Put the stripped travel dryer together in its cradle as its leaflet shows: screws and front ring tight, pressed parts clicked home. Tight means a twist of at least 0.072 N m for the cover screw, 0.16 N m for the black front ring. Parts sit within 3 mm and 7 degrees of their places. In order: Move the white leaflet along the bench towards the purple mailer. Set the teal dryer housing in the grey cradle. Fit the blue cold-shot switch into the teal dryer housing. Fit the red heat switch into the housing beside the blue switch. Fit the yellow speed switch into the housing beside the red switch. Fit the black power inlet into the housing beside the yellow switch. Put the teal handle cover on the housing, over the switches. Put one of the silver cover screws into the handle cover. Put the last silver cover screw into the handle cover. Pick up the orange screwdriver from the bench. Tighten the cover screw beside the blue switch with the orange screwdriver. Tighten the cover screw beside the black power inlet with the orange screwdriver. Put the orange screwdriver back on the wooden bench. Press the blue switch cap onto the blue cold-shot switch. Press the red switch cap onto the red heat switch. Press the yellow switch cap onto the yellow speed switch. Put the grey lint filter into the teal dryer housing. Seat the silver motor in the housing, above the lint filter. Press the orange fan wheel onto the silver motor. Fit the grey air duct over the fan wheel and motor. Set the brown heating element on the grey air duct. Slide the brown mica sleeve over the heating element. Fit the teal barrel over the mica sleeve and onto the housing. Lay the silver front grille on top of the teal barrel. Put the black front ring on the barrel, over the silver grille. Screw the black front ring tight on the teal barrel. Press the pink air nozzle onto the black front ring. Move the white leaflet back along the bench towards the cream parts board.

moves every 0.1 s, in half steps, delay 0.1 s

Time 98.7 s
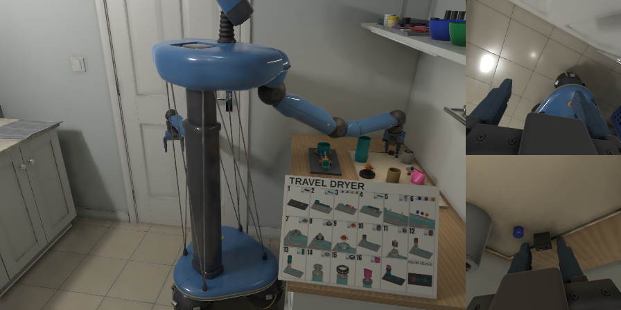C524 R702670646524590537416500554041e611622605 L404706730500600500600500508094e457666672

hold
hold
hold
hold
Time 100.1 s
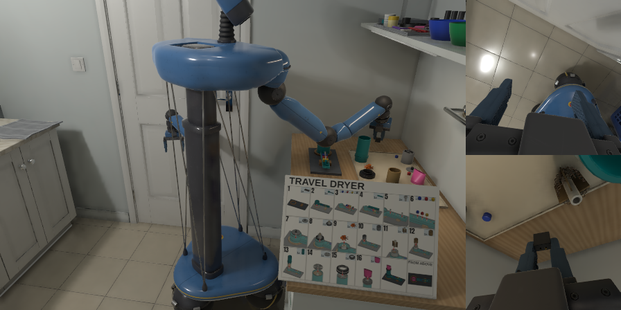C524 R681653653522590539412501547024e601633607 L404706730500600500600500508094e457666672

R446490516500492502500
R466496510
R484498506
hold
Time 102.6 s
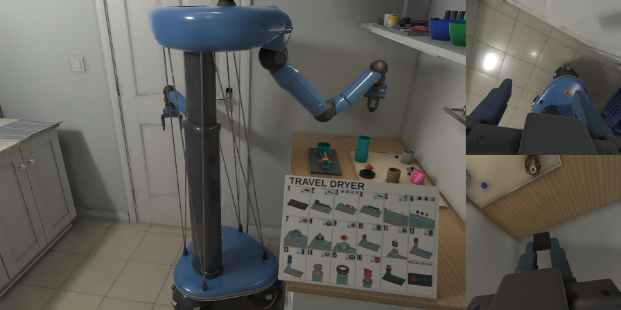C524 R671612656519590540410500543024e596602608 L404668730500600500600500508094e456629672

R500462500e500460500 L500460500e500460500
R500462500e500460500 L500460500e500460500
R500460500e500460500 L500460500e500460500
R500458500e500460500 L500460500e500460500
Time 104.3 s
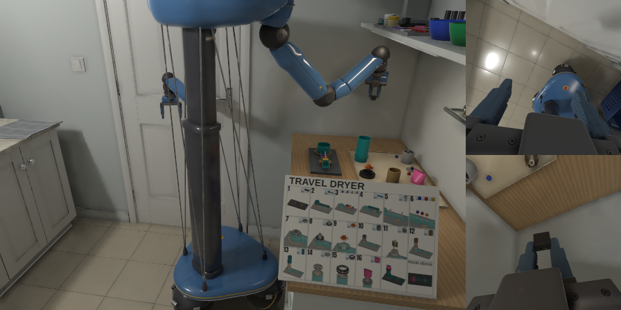C524 R669602656519590540410500543024e591589607 L404652730500600500600500508094e456611672

R470600498
R470602498
R474588498
R478570498500498500500
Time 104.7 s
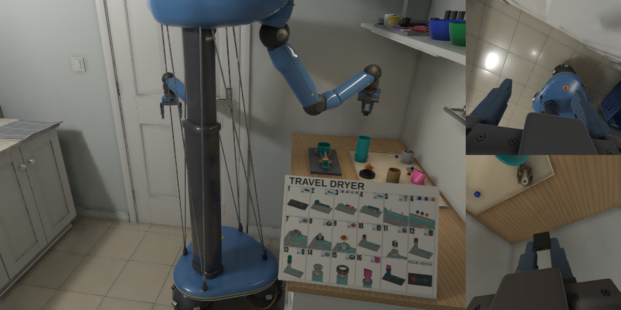C524 R662624655518590540409500542024e580597603 L404651730500600500600500508094e456611672

R486548500
R492528500
R496514498
hold
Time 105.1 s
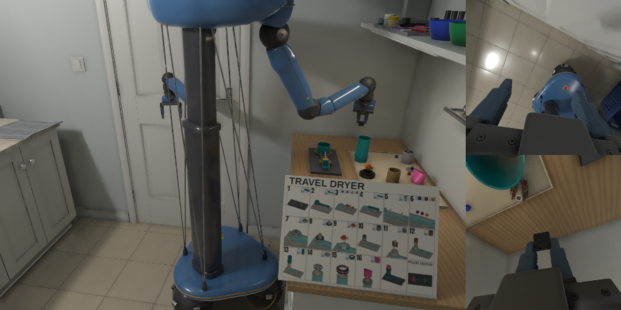C524 R660633655518590540409500541024e577599602 L404651730500600500600500508094e456611672

R500498500
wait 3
B498499500
B493495500
B486489500
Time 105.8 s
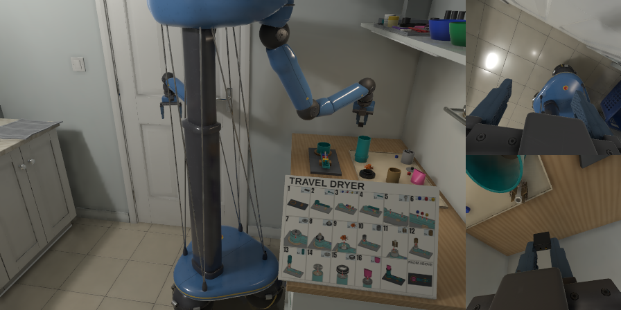C524 R660634655518590540409500541024e577599602 L404652730500600500600500508094e456611672

B478483500
B471478500
B466474500
B462471500
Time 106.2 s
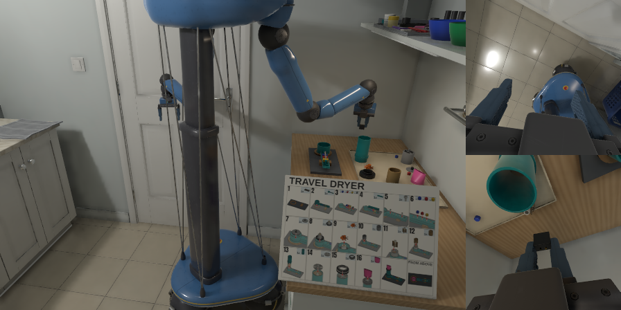C524 R658634645518590539409500541024e575599591 L402652719500600500600500508094e454611661

B459470500
B458469500
B459468500
B460469501
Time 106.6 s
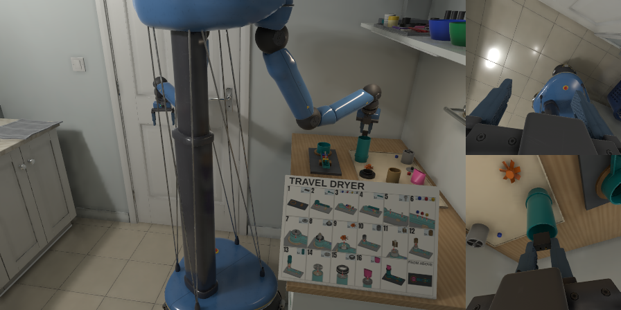C524 R653634619518590540409500541024e570599563 L397652694500600500600500508094e449611633

B463472501
B466475500
B472479499
B478484500
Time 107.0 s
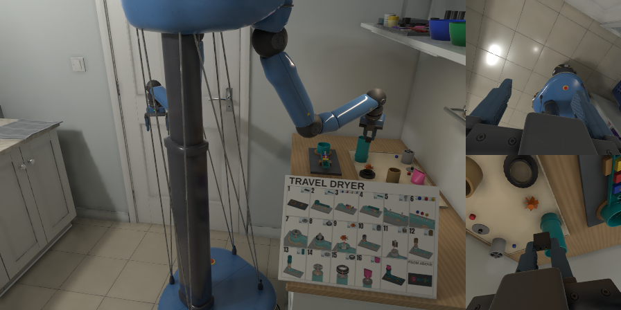C524 R649634599518590540409500541024e566599545 L394651673500600500600500508094e445611615

B486489500
B493495500
hold
hold
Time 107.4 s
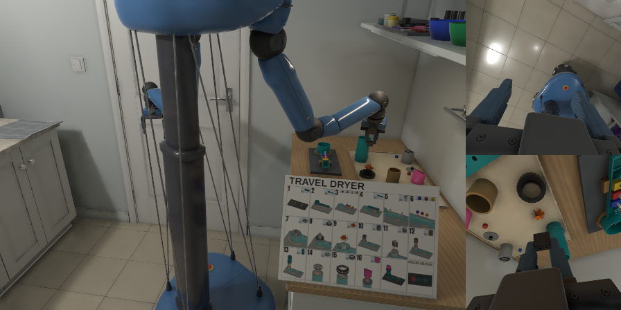C524 R647634592518590540409500541024e565599540 L392651667500600500600500508094e444611610

hold
hold
hold
hold
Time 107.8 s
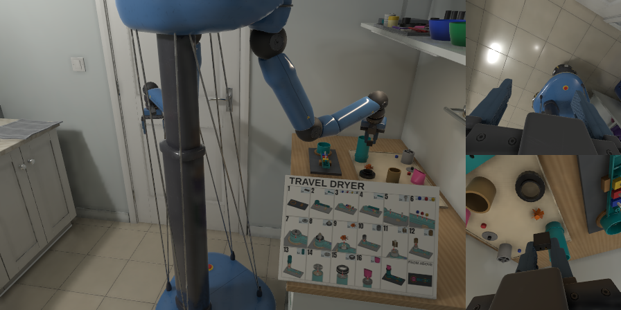C524 R647634593518590540409500541024e565599540 L392652668500600500600500508094e444611610

hold
hold
R472506508500496500500
R442512514500492500500
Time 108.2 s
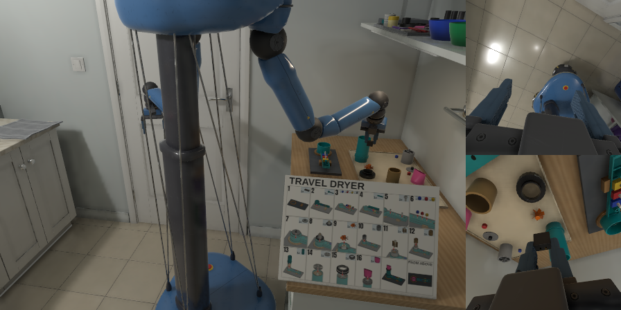C524 R647634593518590540409500541024e563600540 L392651668500600500600500508094e444611610

R418520516500488500500
R404528520500484500500
R398538522500480500500
R398544524500478502500
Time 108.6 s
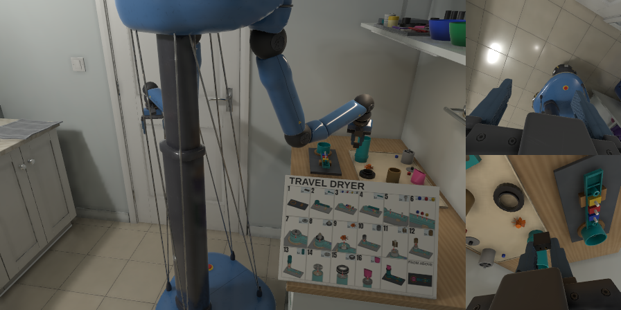C524 R628639597514590541405500531024e549607537 L392651668500600500600500508094e444611610

R404550522500482502500
R416552518502486500500
R440554512502490500500
R462554508
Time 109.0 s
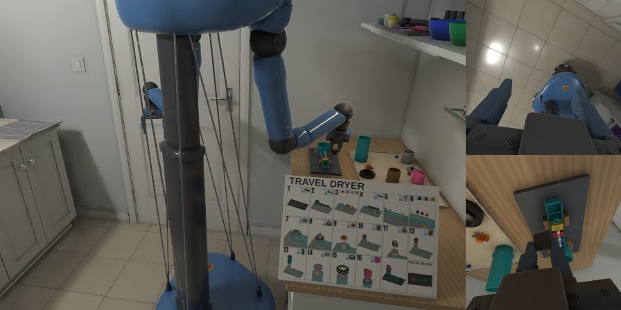C524 R608651602508590543402500519024e537610532 L392651668500600500600500508094e444611610

R482548504500498502500
R496540500
R500522500
R500506500
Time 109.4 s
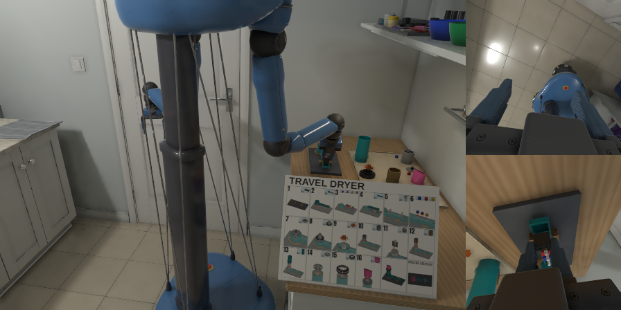C524 R605660603507590543402499517024e535610532 L392651668500600500600500508094e444611610

hold
hold
hold
R502502498490500516500
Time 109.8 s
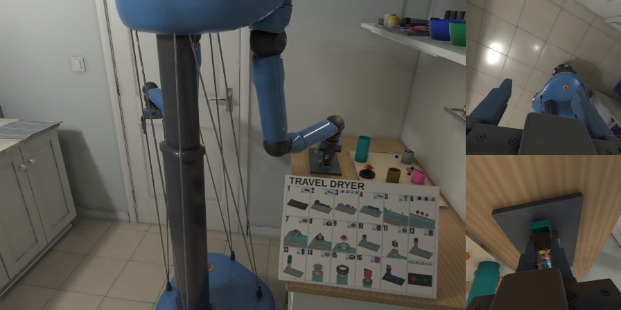C524 R605661603507590543402499517024e535610532 L392651668500600500600500508094e444611610

R502504496482498530500
R502504498486498524500
R502506498
R502502500
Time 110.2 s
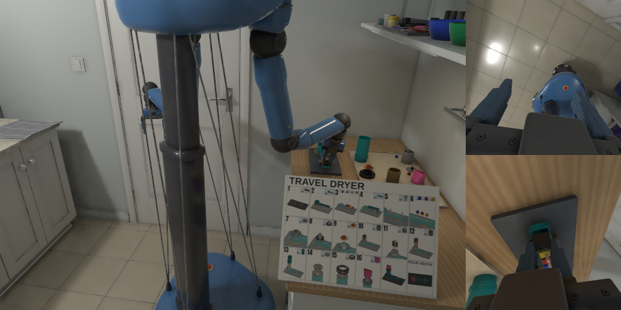C524 R605662602493593535403486517024e543608537 L392651668500600500600500508094e444611610

R502500502502500496500
R500502500510500482500
R496504498518500470500
R496504498514500478500
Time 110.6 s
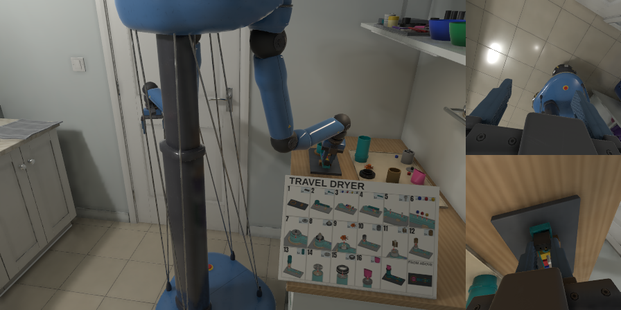C524 R605663602501592539402494517024e537610533 L392651668500600500600500508094e444611610

R500500500504500492500
R502500500
R500502500500500500500
hold
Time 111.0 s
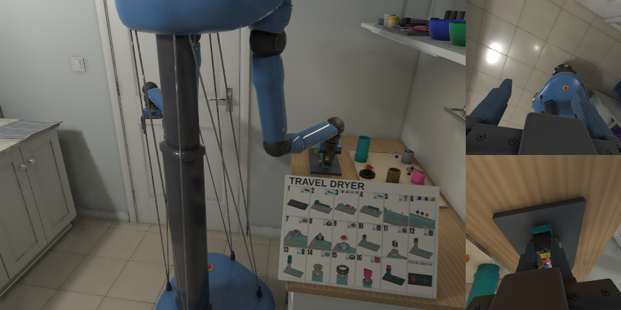C524 R605663602507590543401500517024e535610531 L392651668500600500600500508094e444611610

hold
R498502500
R498506500500500500510
R500506500500500500508
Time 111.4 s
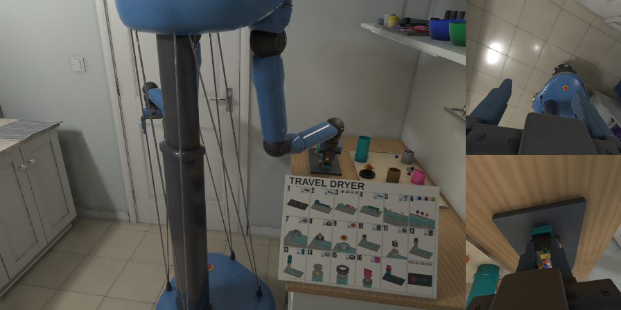C524 R605663602507590543401500517024e535610531 L392651668500600500600500508094e444611610

R500502500
hold
hold
hold
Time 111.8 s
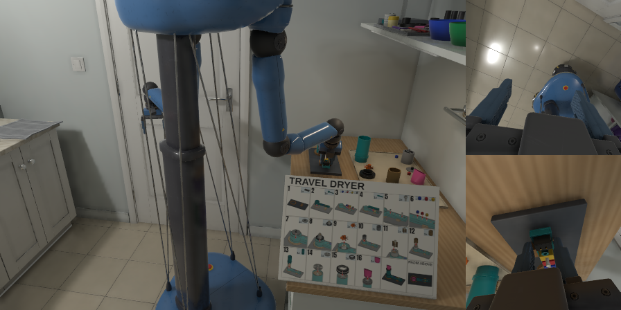C524 R605664602507590543401500517032e535610531 L392651668500600500600500508094e444611610

hold
hold
R500480498
R502462498
R512456490498494500500
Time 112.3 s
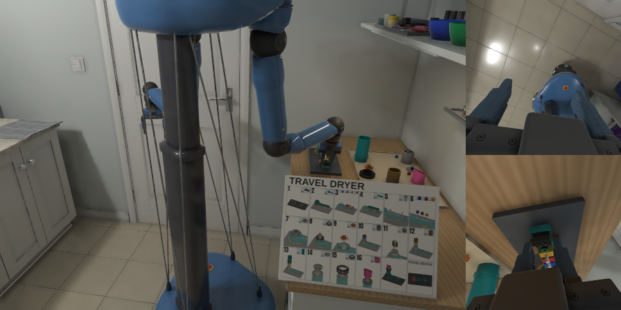C524 R605661602507590543401500517032e535610531 L392651668500600500600500508094e444611610

R526460480494484502508
R548476462486468502500
R566490446480450500500
R574498438474436496500
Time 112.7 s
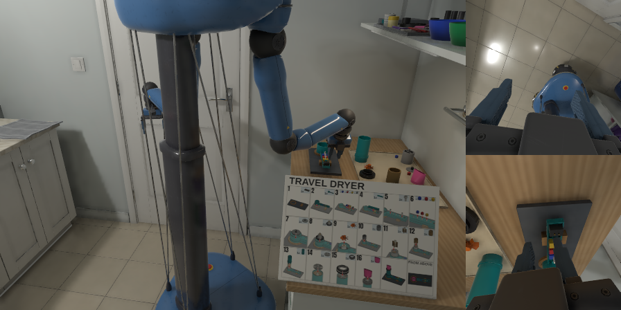C524 R614654594498594535400500492033e546608535 L392652668500600500600500508094e444611610

R574504436470428494500
R572508438470426490500
R572508440472424484500
R572512442476424480500
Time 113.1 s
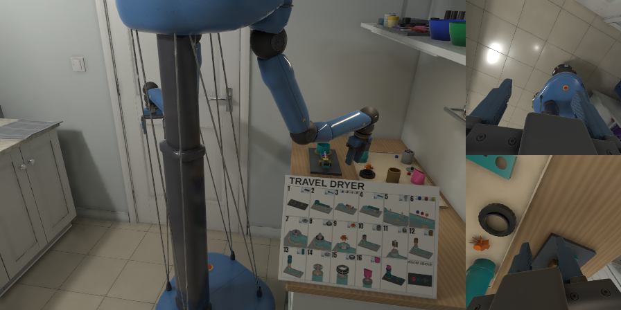C524 R629655582491599514416500446040e560602540 L392651668500600500600500508094e444611610

R576516442478424478500
R582522440482426474500
R582526442486432474500
R572528450492446478500
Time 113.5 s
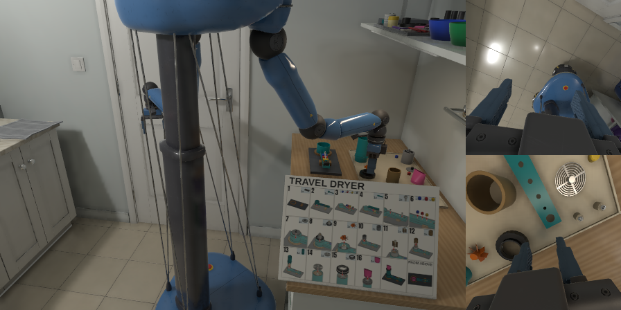C524 R648660567508600497464500407040e569597541 L392651668500600500600500508094e444611610

R560526460496462484500
R540522474498478488500
R522516486498490492500
R508508496
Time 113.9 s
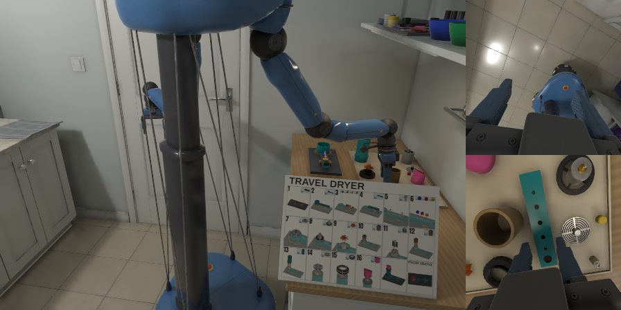C524 R657665561516599497482500402040e573595539 L392651667500600500600500508094e444611610

R502502500
hold
R500500500
R500502500
R500510502
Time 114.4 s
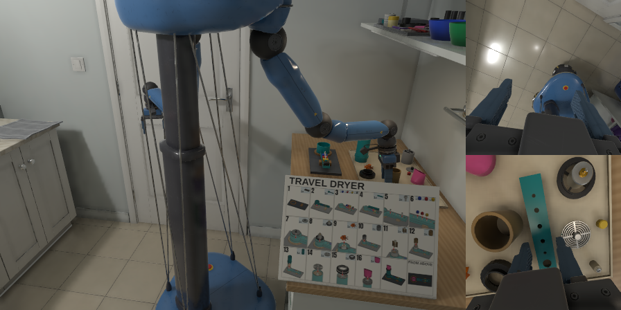C524 R658666561517598496483499402040e573595539 L392651668500600500600500508094e444611610

R502520502
R502526502
R500524500
R498518500
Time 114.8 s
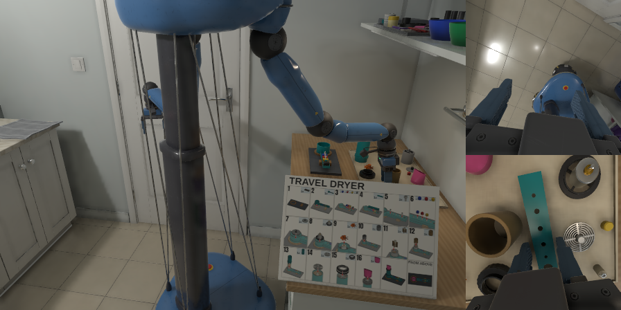C524 R658670561517598496483499402040e574594539 L392651668500600500600500508094e444611610

R500510500
hold
hold
R500500500502500500461
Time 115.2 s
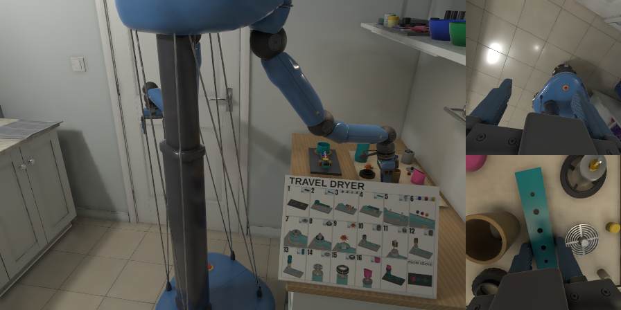C524 R658672561517598496483499402040e575593540 L392651668500600500600500508094e444611610

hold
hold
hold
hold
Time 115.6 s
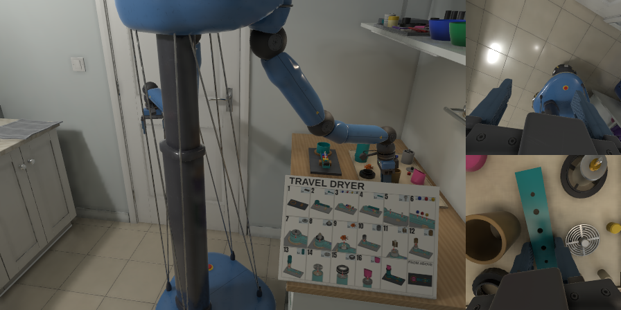C524 R658672561517598497483500402032e575593539 L392651668500600500600500508094e444611610

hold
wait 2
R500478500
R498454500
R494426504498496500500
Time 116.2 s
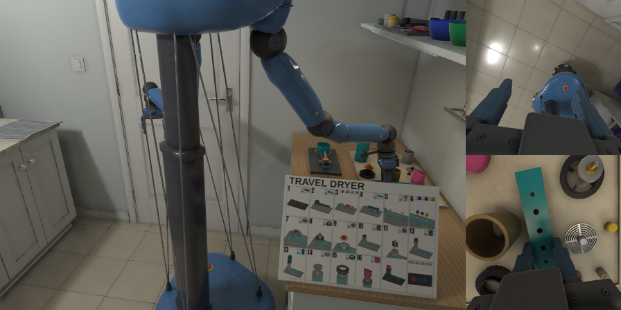C524 R658668561517598497483500402032e573595539 L392651668500600500600500508094e444611610

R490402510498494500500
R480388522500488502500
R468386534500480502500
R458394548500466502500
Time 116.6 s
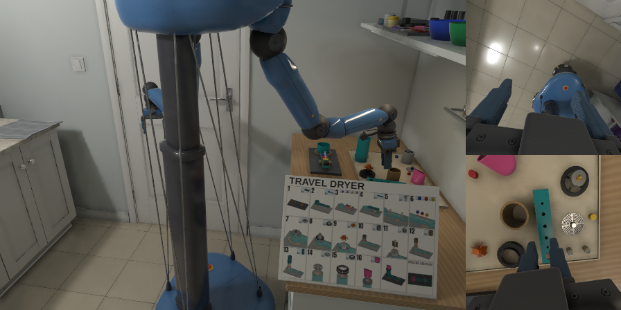C524 R654644565518598499492500400007e569597540 L392651668500600500600500508094e444611610

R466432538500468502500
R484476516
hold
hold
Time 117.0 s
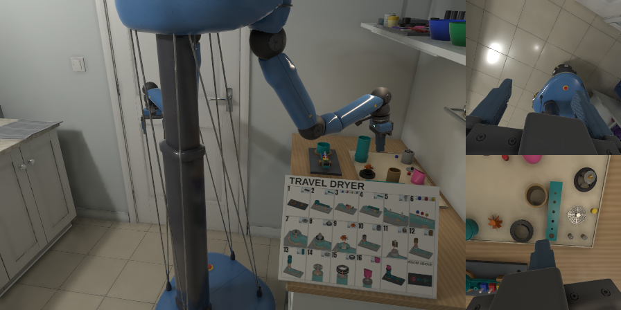C524 R649635570517598501506500400000e567598541 L392652668500600500600500508094e444611610

R506520494500504500540
R510542488500510500540
R516570482500518500540
R524592478500526500540
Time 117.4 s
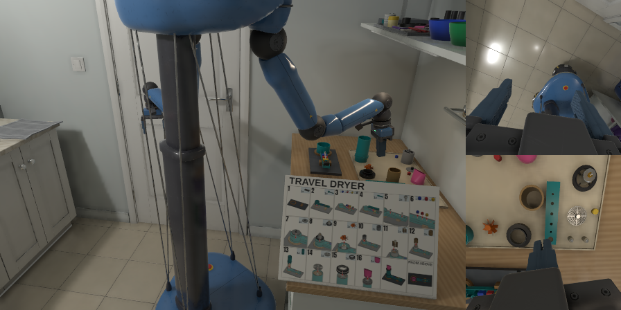C524 R651642569517599500501500400009e567598540 L392651668500600500600500508094e444611610

R524594478500526500532
R520584480500522498500
R512564486500514498500
R508542492500506498500
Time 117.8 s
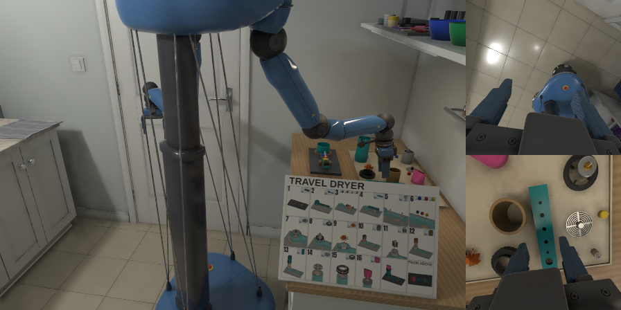C524 R656663564516599497482500402049e571596540 L392651668500600500600500508094e444611610

R504520496
hold
hold
hold
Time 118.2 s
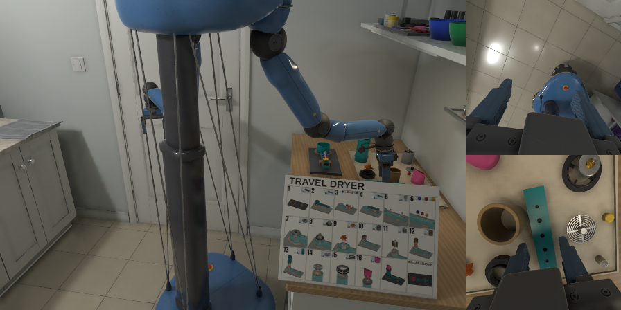C524 R656666563517598497482500402049e572595540 L392651668500600500600500508094e444611610

R498512500500502500500
R498524500
R500526500
R500524500
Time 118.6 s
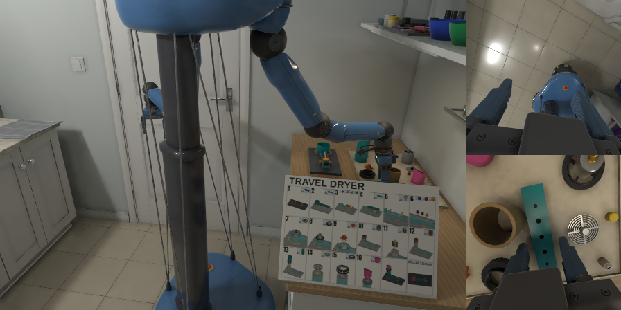C524 R656669563517598496481500402049e572595540 L392651668500600500600500508094e444611610

R500516500
R500508500
hold
R500500500
